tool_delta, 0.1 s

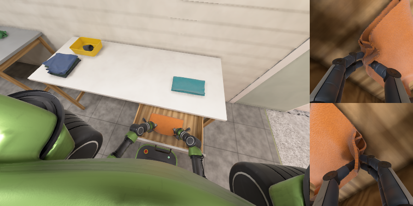R 179 892 186, -10 98 15, 55 18 -82, 2, tips 0 -15 145, 12 4 147, -12 4 147. L -24 891 233, 16 98 10, 84 -18 52, 1, tips 0 16 144, 12 -2 146, -12 -2 146. Base. Camera 1583, 0 88 48, 100 0 0

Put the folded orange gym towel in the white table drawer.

R500500501500500500498t500516493i500487494m500489495 L500500501500500500499t500486495i500512494m500510494 B500500500
